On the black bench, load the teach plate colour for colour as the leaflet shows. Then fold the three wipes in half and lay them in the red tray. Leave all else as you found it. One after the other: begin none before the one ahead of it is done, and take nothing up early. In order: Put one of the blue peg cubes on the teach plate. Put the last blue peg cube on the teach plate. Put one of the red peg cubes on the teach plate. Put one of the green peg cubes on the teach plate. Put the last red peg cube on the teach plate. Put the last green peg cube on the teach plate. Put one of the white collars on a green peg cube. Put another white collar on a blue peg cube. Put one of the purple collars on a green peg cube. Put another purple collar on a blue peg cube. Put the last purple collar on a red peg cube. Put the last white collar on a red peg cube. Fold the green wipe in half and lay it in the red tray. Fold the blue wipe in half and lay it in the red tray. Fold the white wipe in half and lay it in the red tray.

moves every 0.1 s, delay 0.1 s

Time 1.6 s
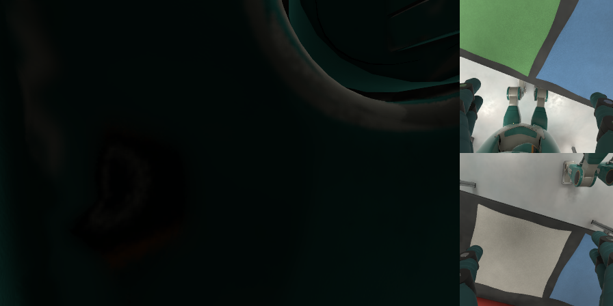C500 R506469344501600500453501412126t500425646i512574647m488574647e571446346 L424465284500600500548500588126t500575645i512426647m488426647e406427215 E438500

hold
R500498500 L500498500
R500494500e501494499 L501494500e499499502
R501489500e502488499 L501488500e498496503
R501484500e502483499 L500483500e499491502
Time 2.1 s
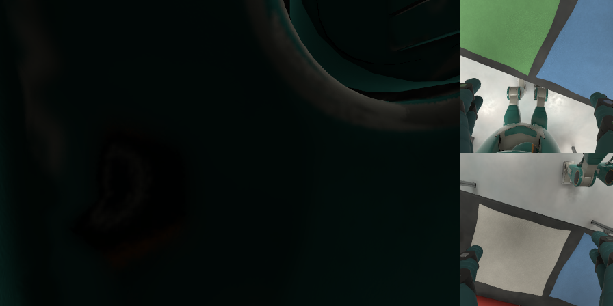C500 R506468344501600500453501412126t500425646i512574647m488574647e571446346 L424464284500600500548500588126t500575645i512426647m488426647e406428215 E438500

R500480499500500501500e501481499 L501479500e501487502
R500476499e499482501 L501475500500500501500e503484502
R502473499501500502500e500481500 L500474500e503483502
R503474499501500502500e503481498 L500477500e503482501
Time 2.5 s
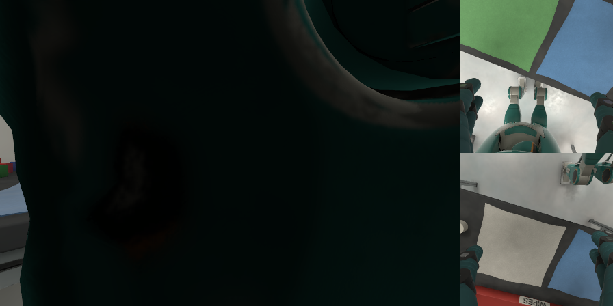C500 R507467344500600501453500412126t500425646i512574647m488574647e571447346 L425462283499600500547500588126t500575645i512426647m488426647e407431216 E438500

R504475498501500502500e505481497 L500479500e503482500
R505475497502500503500e506481497 L501478499e503481499
R505473497502500503500e508480496 L501478499e503480499
R506472497502500503500e508479495 L500478500501500501500e504479499
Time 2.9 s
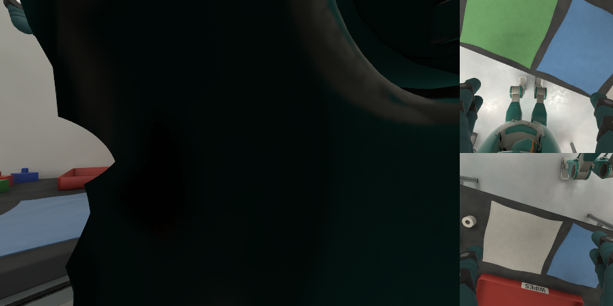C500 R510465342495600503453501412126t500425646i512574647m488574647e574448344 L426462282499600500547500588126t500575645i512426647m488426647e410432216 E438500

R506472497502500504500e508480495 L500479500e504480499
R507470496502500504500e509480495 L501479500e505480499
R509469495502500505500e510479494 L501478500e506479499
R509470495503500505500e511481495 L501479500e506478498
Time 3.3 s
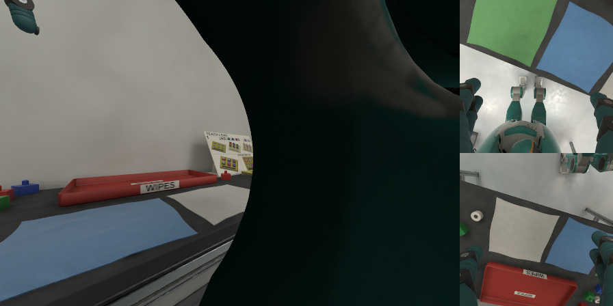C500 R514461340490599506453500412126t500425646i512574647m488574647e579448341 L428462282498600501547500588126t500575645i512426647m488426647e413433214 E438500

R511468494503500505500e513479493 L501479500e507478498
R513464493503500506500e515478491 L500478500e509477497
R514466493503500506500e515481492 L500480500e509478497
R517464491504500507500e518481490 L500480500e511478497
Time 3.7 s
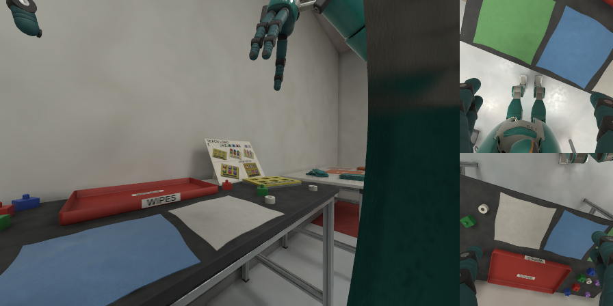C500 R520458337481598511453500412126t500425646i512574647m488574647e586451338 L429464281498600501547500588126t500575645i512426647m488426647e417434213 E438500

R519464490505500508500e520482489 L500480500e513478497
R520467489504500508500e520485490 L499484500e514481497
R518472490504500507500e521486489 L499488501e515483498
R514481493503500505500e519488490 L498494502e514490499
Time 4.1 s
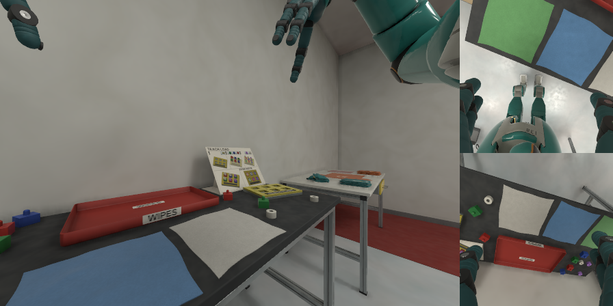C500 R529455332469594517453500412126t500425646i512574647m488574647e595456333 L430468280498600501547500588126t500575645i512426647m488426647e424437211 E438500

R508491496501500503500e511495495 L497501502499500499500e507499501
Re503499498 L497503501
L497504501
hold
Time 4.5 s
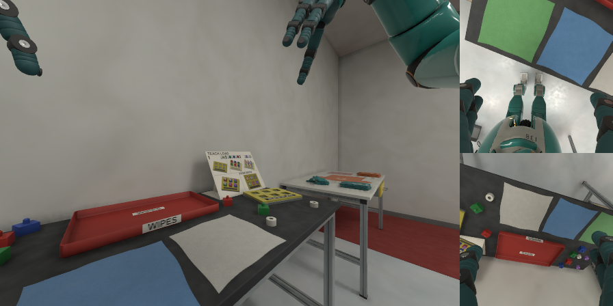C500 R531457331466592518453500412126t500425646i512574647m488574647e601457330 L429475281500600499547500588126t500575645i512426647m488426647e427441212 E438500

L502496499
L502498499500500500500 E580500
hold
hold
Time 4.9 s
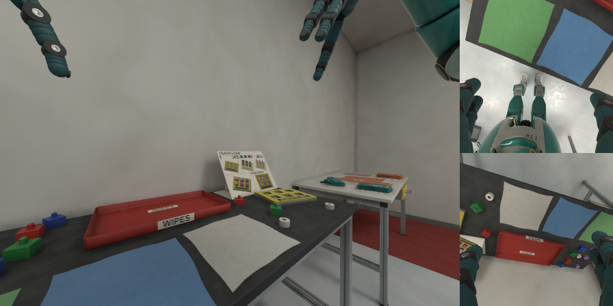C500 R545457324469592523441500419126t500425646i512574647m488574647e614458314 L437474290500600500559500580126t500575645i512426647m488426647e425441222 E446500

hold
hold
hold
R500499500
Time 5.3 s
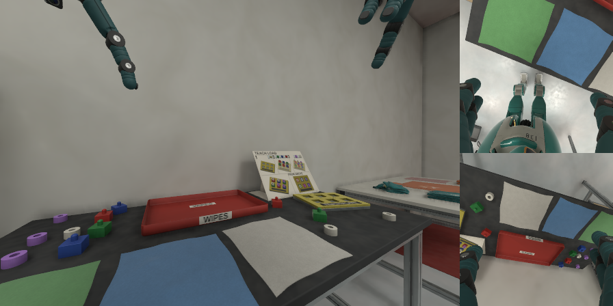C500 R557457317472592527430500428126t500425646i512574647m488574647e624458298 L445474298500600500570500572126t500575645i512426647m488426647e425441231 E454500

E500509
E501530
E503552
E503559
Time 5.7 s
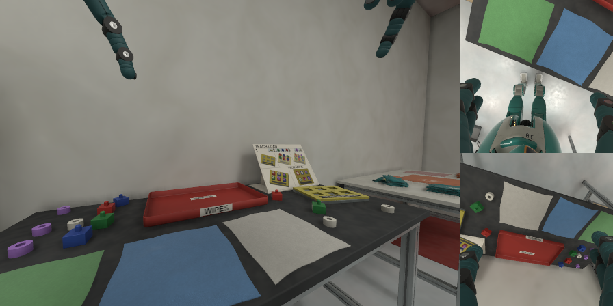C503 R558456317472592527430500428126t500425646i512574647m488574647e624457297 L445473297500600500570500572126t500575645i512426647m488426647e425440231 E454503

E503544
hold
hold
hold
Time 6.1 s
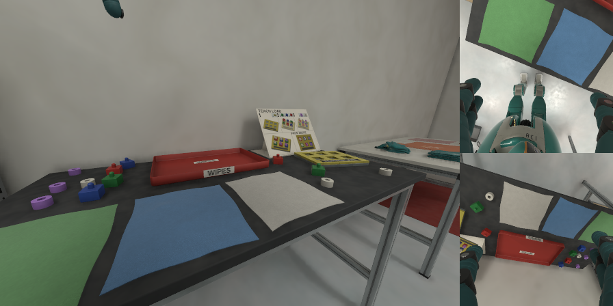C515 R559452315473592528429500429126t500425646i512574647m488574647e625453294 L446469297500600500571500571126t500575645i512426647m488426647e425436231 E455515

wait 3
E501500
E515500
E542500
E577500
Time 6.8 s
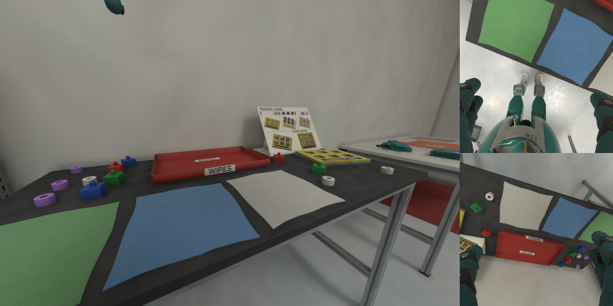C515 R560452314473592528428500430126t500425646i512574647m488574647e626453293 L447469298500600500572500570126t500575645i512426647m488426647e425436232 E456515

E607500
E626500
E629500
E616500
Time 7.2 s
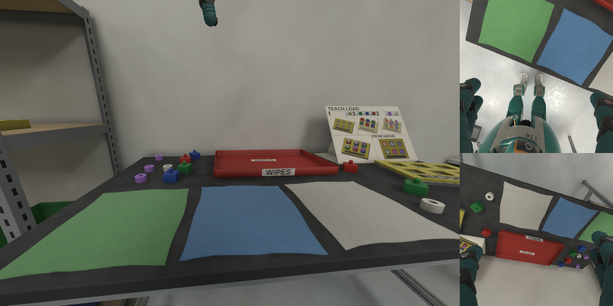C515 R587452283486592536407500464126t500425646i512574647m488574647e640453237 L477468312500600500593500536126t500575645i512426647m488426647e431436260 E479515

E588500
E552500
hold
hold
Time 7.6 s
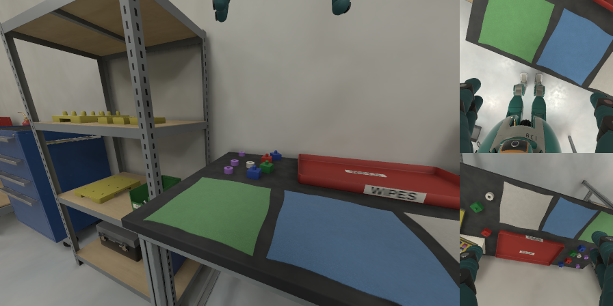C515 R601452240503592539400500506126t500425646i512574647m488574647e630453177 L513468312500600500600500494126t500575645i512426647m488426647e449436285 E503515

hold
hold
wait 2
B501499501
B509496506
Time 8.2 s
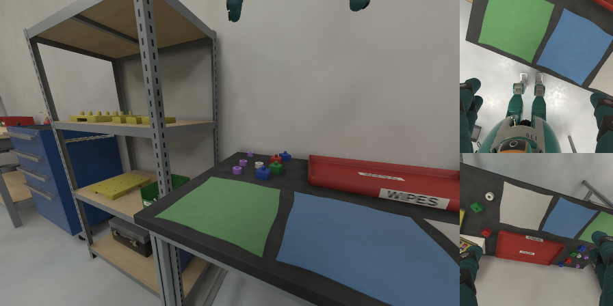C515 R601452237504592539400500509126t500425646i512574647m488574647e628453173 L515468312500600500600500491126t500575645i512426647m488426647e451436286 E505515

B522491515
B536485525
B546480531
B551478534
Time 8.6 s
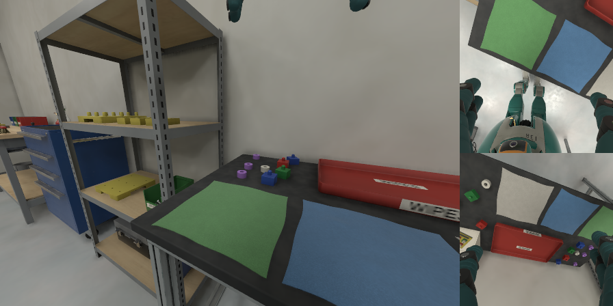C515 R601452237504592539400501509126t500425646i512574647m488574647e626453170 L515468312500600500600500491126t500575645i512426647m488426647e451436285 E505515

B550479534
B544482530
B533486523
B519492514
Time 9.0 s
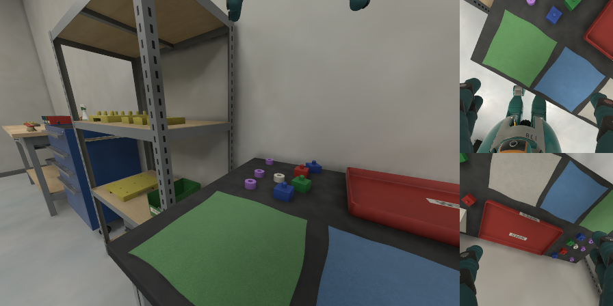C515 R601452237504592539400500509126t500425646i512574647m488574647e626453170 L515468312500600500600500491126t500575645i512426647m488426647e450435284 E505515

hold
hold
hold
hold
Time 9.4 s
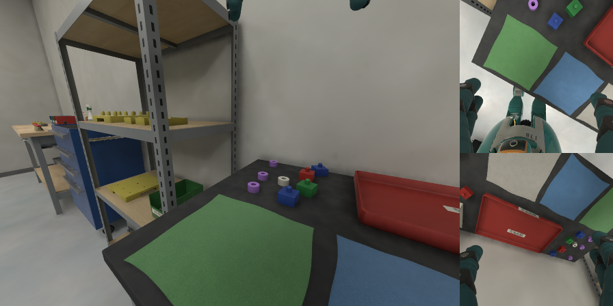C515 R601452237504592539400500509126t500425646i512574647m488574647e628453174 L515468312500600500600500491126t500575645i512426647m488426647e451436287 E505515

hold
hold
hold
hold
